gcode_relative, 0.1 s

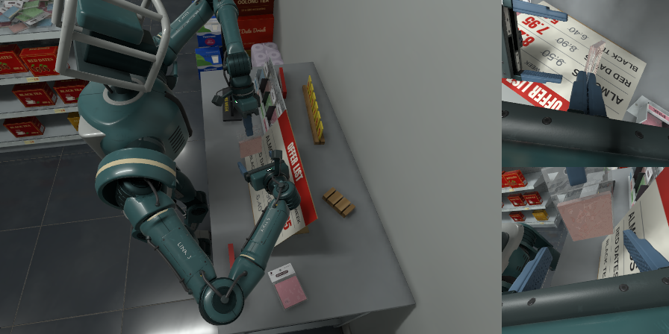R 354 -69 240, -24 88 -40, 96 27 0, 98. L 341 7 295, 8 -36 -93, -20 91 -37, 0. Base. Camera 259 -604 993, 8 56 -82, 99 -14 0

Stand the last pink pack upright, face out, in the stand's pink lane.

T1 G91 G1 X-1.4 Y-25.0 Z-0.6 A-2.7 B-0.7 C0.0 S98.4
T2 G91 G1 X3.8 Y18.6 Z0.7 A0.8 B-0.8 C-5.2 S0.0
